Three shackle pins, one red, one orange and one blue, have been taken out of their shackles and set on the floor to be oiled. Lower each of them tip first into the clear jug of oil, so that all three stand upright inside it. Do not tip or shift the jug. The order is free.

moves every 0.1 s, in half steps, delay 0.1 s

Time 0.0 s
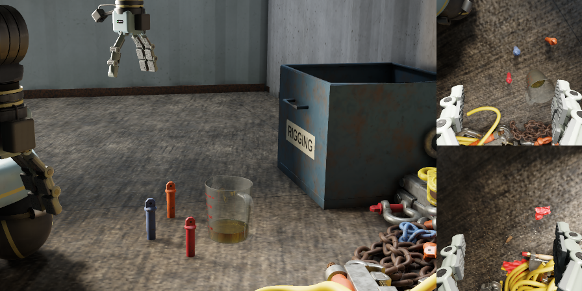C513 R434564427500600500555500584104e369495470 L450541608499600500555500583104e437439672

hold
R499506502 L499506502e507502497
R496524502e500524500 L499520502e532490483
R496542502502500501500e500542500 L494540501502500504500e552492471
R496554502e500556500 L488558504503500507500e537520479
R500554500e500560500 L484568506505500508500e493564503
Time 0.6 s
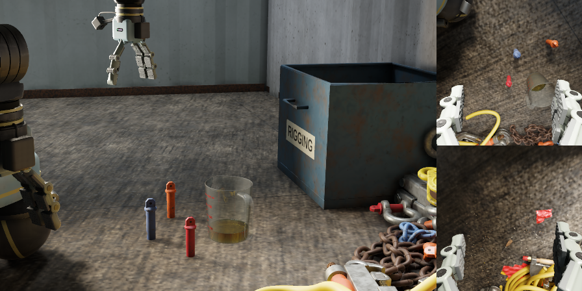C513 R433571427499600500555500584104e369500470 L449547608497600501555501583104e443438669

R501548498e500556500 L483566508507500507500e466584516
R504536498e500556500 L486556508506500506500e520538487
R504522498498500499500e499554502 L491540504506500506500e565500461
R504506498 L496518500e546494472
hold
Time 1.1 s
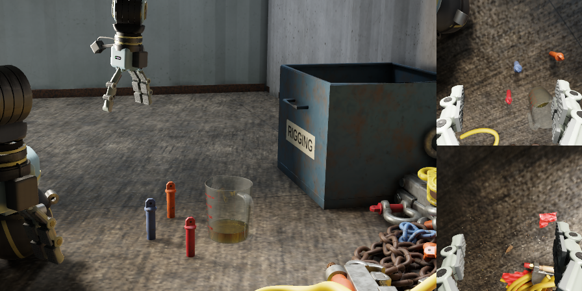C513 R434582427500600500555500584104e369516471 L446562610491599505555501583104e448450666

hold
hold
hold
L506508506499494497460e425560540
L507520504499490497460e375606555
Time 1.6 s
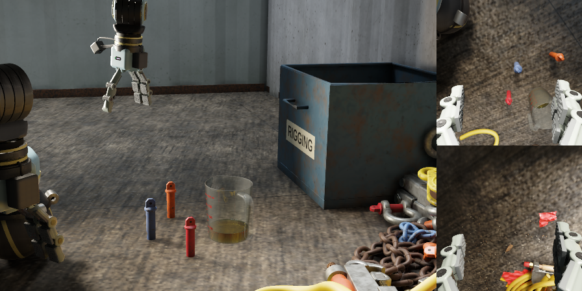C513 R434581427500600500555500584104e369517471 L446562611491599505555500583104e449449665

L504530500499486497460e381612534
L512546500500476496460e393614508
L519560503500468496460e395618490
L521568504500464496460e406610473
L519568503499464494462
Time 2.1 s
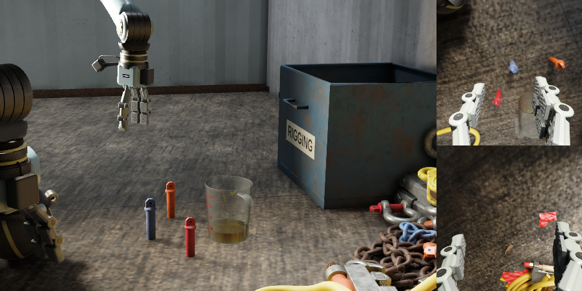C513 R434581427500600500555500584104e369517471 L450574611493600503536500593064e420478671

R500500500 L519568503500462493500
L521568504500462493500
L521570504500464493500
L521568504499464494500
L521568504499462494500
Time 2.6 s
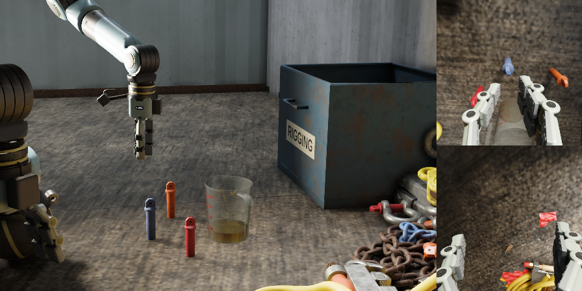C513 R434581427500600500555500584104e369517471 L455592612497600501503499600026e405499661

L521564504502464494500
L517550504502472494500
L511534502500480496500
L506518502499490497500
hold
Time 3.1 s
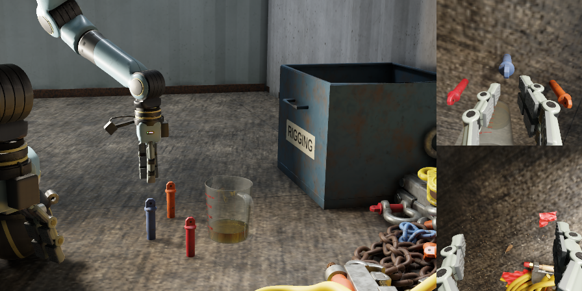C513 R434581427500600500555500584104e369517471 L459606612500600500477500597026e401509650

hold
hold
L501516498500498500500
L502536497500496500500
L502544497500496500500
L502540497
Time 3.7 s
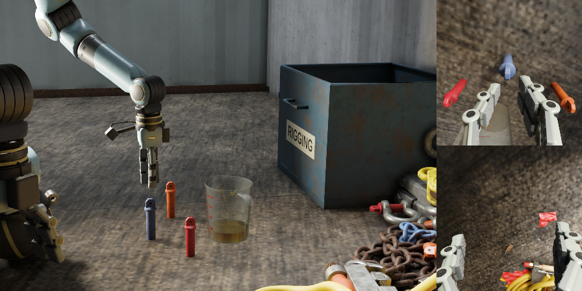C513 R434581427500600500555500584104e369517471 L460610612500600500476500597026e401512647

L501536498
L500530500
L500516500
hold
hold
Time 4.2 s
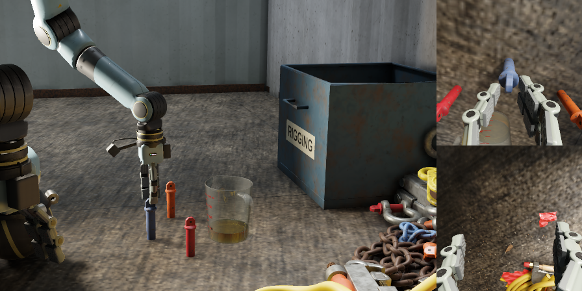C513 R434581427500600500555500584104e369517471 L460619611500600500475500597026e401516640

hold
L500500500500500500474
hold
hold
hold
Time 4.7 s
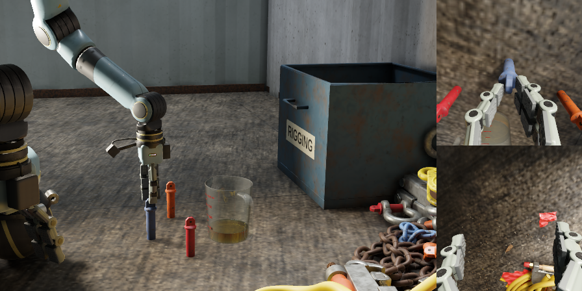C513 R434581427500600500555500584104e369517471 L460619611500600500475500597012e401516640

hold
hold
L500494500
L500474500
L502446501
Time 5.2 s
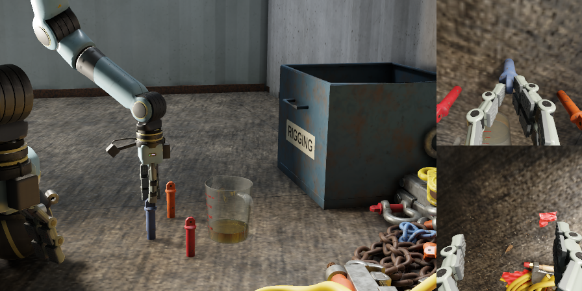C513 R434581427500600500555500584104e369517471 L460619611500600500475500597011e401516640

L506418502
L513398499
L525392497500504500500
L540398500499506502500
L561410501499508502500
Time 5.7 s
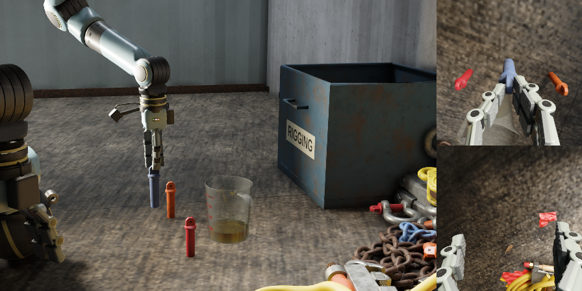C513 R434581427500600500555500584104e369517471 L464595611500600500477500597011e405506654

L578422500499510502500
L593440500499510502500
L602458501500510500500
L606476501500508500500
L603486502501506498500
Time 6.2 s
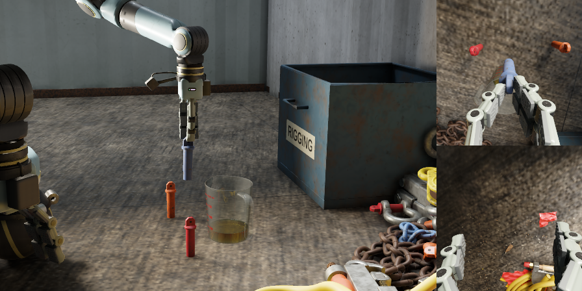C513 R434581427500600500555500584104e369517471 L487579612498600499485500599011e424497657

L583494500501504498500
L559496500501504498500
L531498500
hold
hold
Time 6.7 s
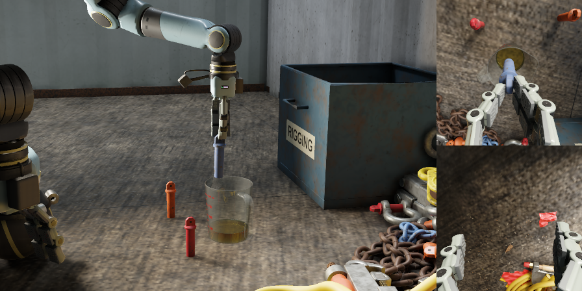C513 R434581427500600500555500584104e369517471 L503579612498600500489500599011e434503645

hold
L503522499
L504548498
L501568498
L500576500
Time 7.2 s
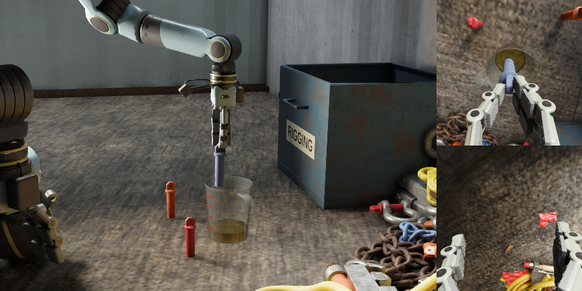C513 R434581427500600500555500584104e369517471 L503584611498600500489500599011e434506642

L500584500
L498582499
L498574499
L498564499
L500554500
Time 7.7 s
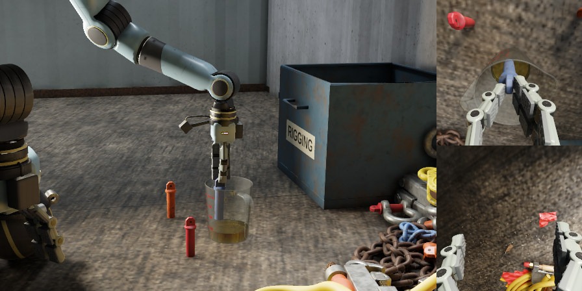C513 R434581427500600500555500584104e369517471 L504606611498600500489500599011e435514628

L500544500
L500534500
L500524500
L499510502
L500500500
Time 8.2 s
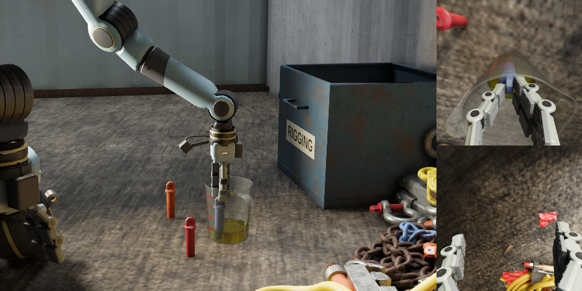C513 R434581427500600500555500584104e369517471 L504618611498600499489500599011e440515618

hold
hold
L500496500
hold
hold
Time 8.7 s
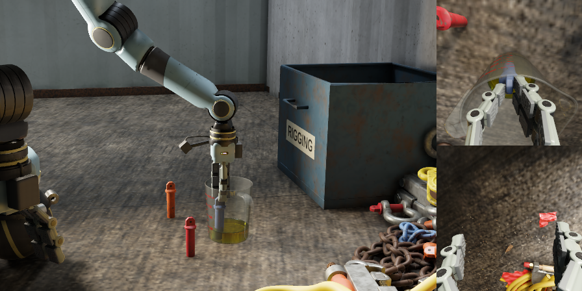C513 R434581427500600500555500584104e369517471 L504618611498600500489500599011e440515618

hold
L500498500500500500510
L500500500500500500506
hold
hold
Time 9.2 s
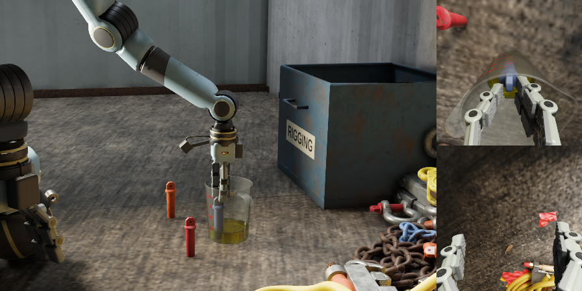C513 R434581427500600500555500584104e369517471 L504618611498600500489500599017e440515618

L500496500
L500480500
L500458500
L498434499
L496422495
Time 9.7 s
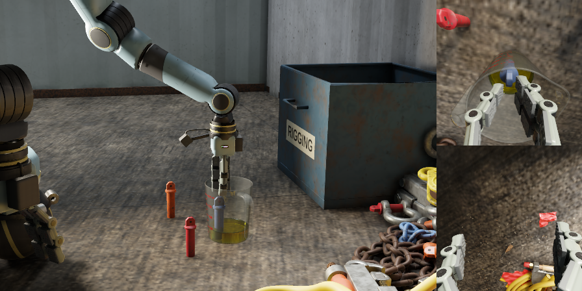C513 R434581427500600500555500584104e369517471 L504612611498600500489500599017e438515622

L480440475501496491500
L458470450504492479500
L441502432504490472500
L439522425503490469500
L436532426506490468500
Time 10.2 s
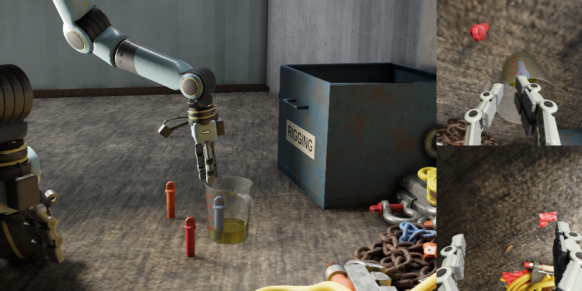C513 R434581427500600500555500584104e369517471 L494603600514599504483499598017e422517632

L436530426506488468500
L447522438503490473500
L461516454503494481500
L478508474502498489500
hold
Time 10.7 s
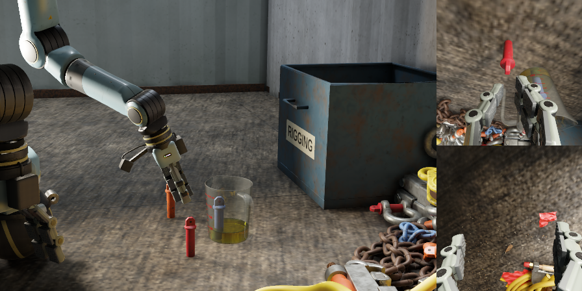C513 R434581427500600500555500584104e369517471 L481610585536593510474500597017e399526619

hold
L500500500
L500502500500500500509
L505512503499502497500
L511526505500504496500
L514536504502506494500
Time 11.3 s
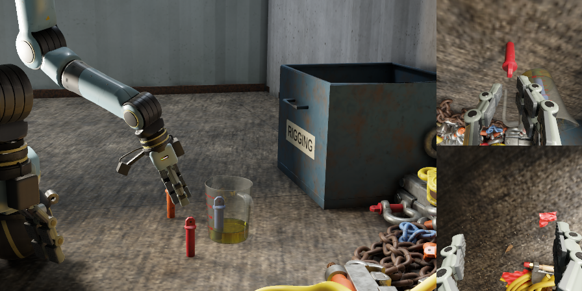C513 R434581427500600500555500584104e369517471 L481611585537592510475500597025e398526617

L514538504500506496500
L514534504499504497500
L512526503
L508514503
L502504501
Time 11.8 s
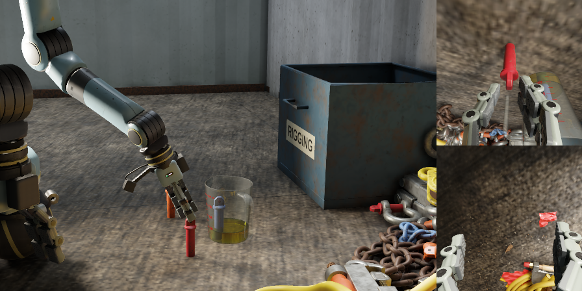C513 R434581427500600500555500584104e369517471 L485620586541591509479500598026e402527614

hold
hold
L500500500500500500474
hold
L500498500
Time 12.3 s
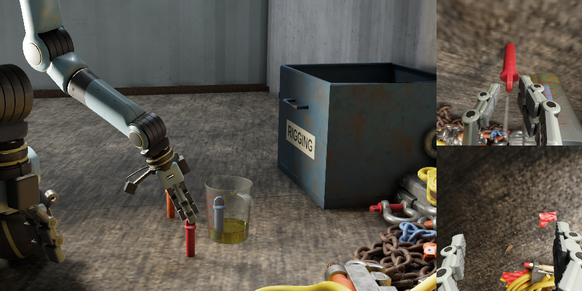C513 R434581427500600500555500584104e369517471 L485621586541591509479500598026e403527613

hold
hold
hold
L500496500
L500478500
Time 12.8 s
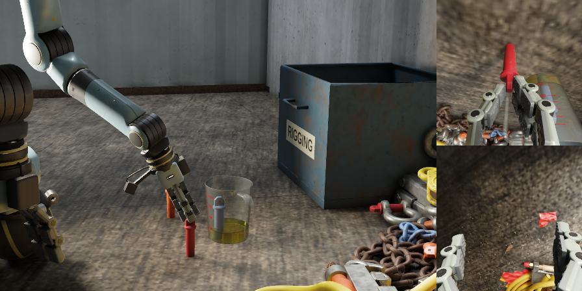C513 R434581427500600500555500584104e369517471 L485621586540591509479500598010e403527613

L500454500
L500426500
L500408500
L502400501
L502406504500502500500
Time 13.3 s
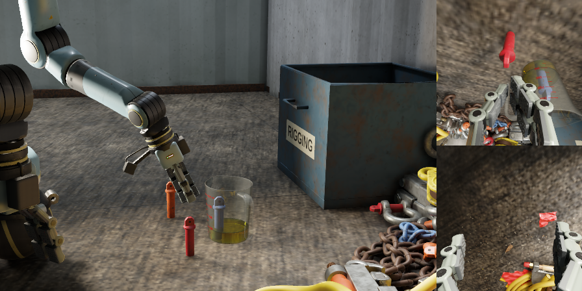C513 R434581427500600500555500584104e369517471 L485607586541591508479501598000e399525620

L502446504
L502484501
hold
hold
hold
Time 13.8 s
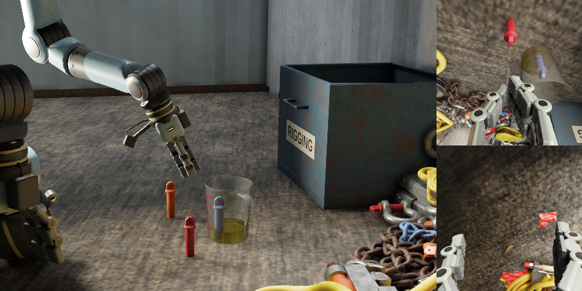C513 R434581427500600500555500584104e369517471 L486594586541591508480501598000e399524626

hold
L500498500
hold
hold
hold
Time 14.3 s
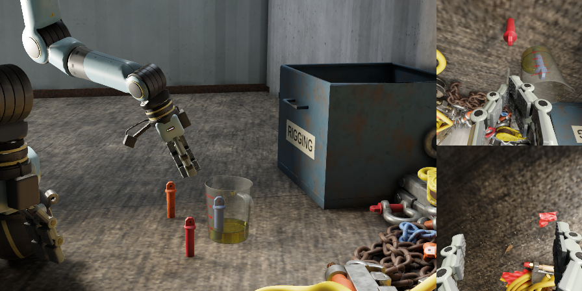C513 R434581427500600500555500584104e369517471 L486594586541591508480501598000e399524626

hold
hold
L492516497501498498526
L484536495500496496500
L478556493502494494500
L474564493502492494500
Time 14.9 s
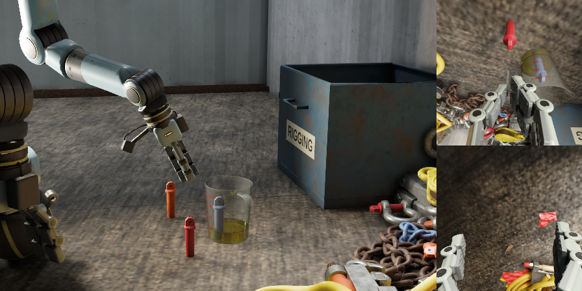C513 R434581427500600500555500584104e369517471 L484598586542590509478500598010e397524623

L475556491502494494500
L481538493500496496500
L490518496
hold
L498500499
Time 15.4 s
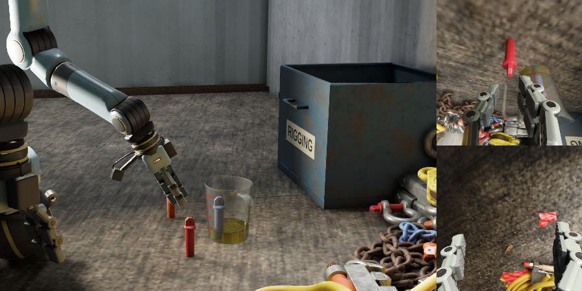C513 R434581427500600500555500584104e369517471 L479611584545588512473500596026e392526616

hold
L502502501
L510512504500502500500
L516526505501504498500
L517536506500506500500
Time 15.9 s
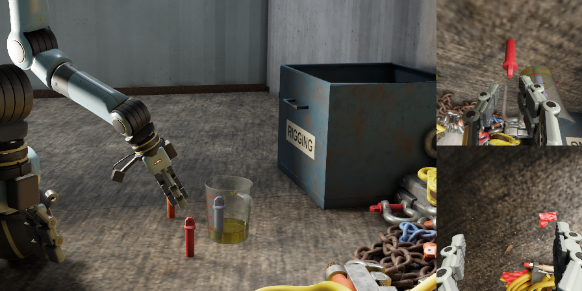C513 R434581427500600500555500584104e369517471 L480612584545588512474500597026e393527616

L519536507500506500500
L517532506
L512524503
L506512502
hold
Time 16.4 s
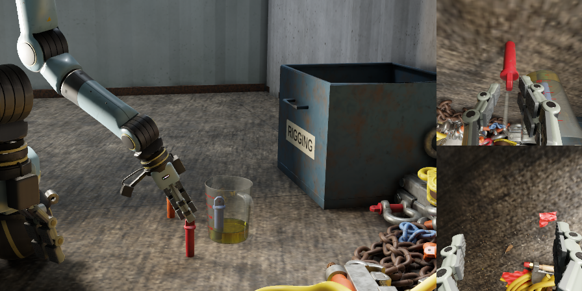C513 R434581427500600500555500584104e369517471 L484621586546588511477500597026e400527613

hold
hold
L500500500500500500474
hold
hold
hold
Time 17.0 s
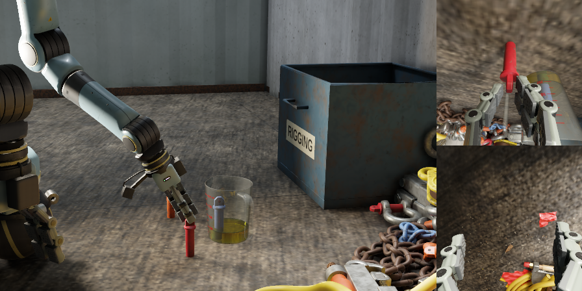C513 R434581427500600500555500584104e369517471 L485621586546588510477500597012e400527612

hold
hold
L500494500
L500474500
L502446501
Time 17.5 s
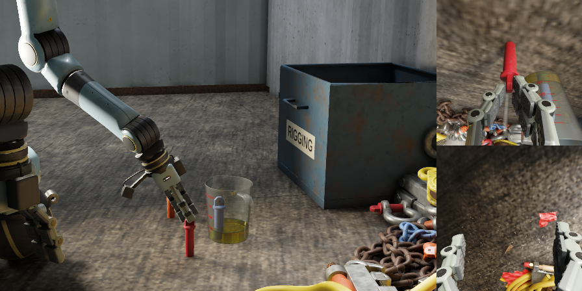C513 R434581427500600500555500584104e369517471 L485621586546588511477500597010e400527612

L503418499
L500398500
L503388502501502498500
L507390507501504498500
L520400525498512499500
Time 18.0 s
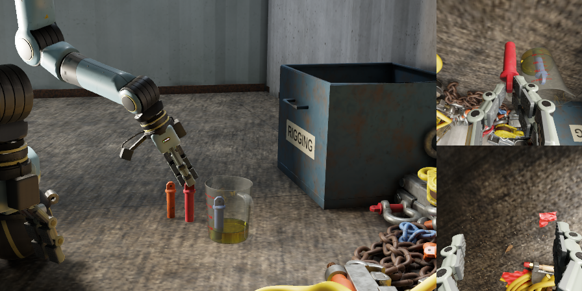C513 R434581427500600500555500584104e369517471 L485597586546588510478500598010e395525622

L531412544497520498500
L542440560497530498500
L550468570497536498500
L554488575497538498500
L551496573497536498500
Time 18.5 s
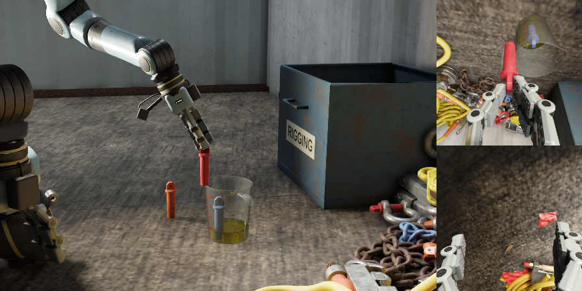C513 R434581427500600500555500584104e369517471 L495581600547588496503503600010e408510649

L541498559498528499500
L529496544498520499500
L515496524
hold
hold
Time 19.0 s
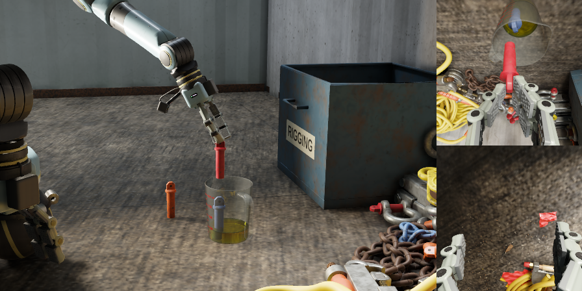C513 R434581427500600500555500584104e369517471 L503581612546588485522506597010e419494662

hold
hold
L521504497
L540514492
L545532493
L539548494
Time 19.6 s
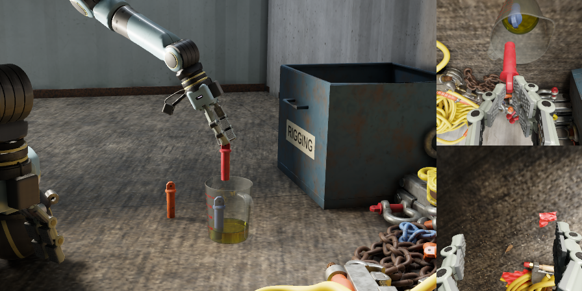C513 R434581427500600500555500584104e369517471 L507583611545588485522506597010e420498658

L524566496
L507576500502500501500
L499580502
L497578501
L496570502
